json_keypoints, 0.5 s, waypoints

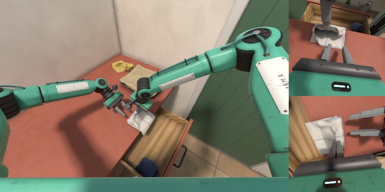R 518 34 890, 11 17 -98, 55 81 21, 2. L 520 113 870, -44 -66 -61, -83 55 0, 34. Base. Head 0 48. Camera 135 1 1444, 67 0 -75, 0 -100 0
{"right": {"points": [504.3, 13.0, 1007.4, 511.7, 24.9, 887.7, 523.7, 42.4, 892.2]}, "left": {"points": [572.7, 192.0, 943.9, 497.9, 127.7, 870.4, 542.9, 97.9, 870.5]}, "base": [0.0, 0.0, 0.000], "head": [-0.001, 0.839]}

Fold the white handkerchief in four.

{"right": {"points": [504.4, 12.6, 1007.5, 512.3, 25.3, 888.0, 523.4, 41.4, 892.2]}, "left": {"points": [544.4, 152.8, 933.6, 469.7, 88.5, 859.9, 514.8, 58.7, 860.0]}, "base": [0.2, 0.3, -0.001], "head": [-0.003, 0.839]}
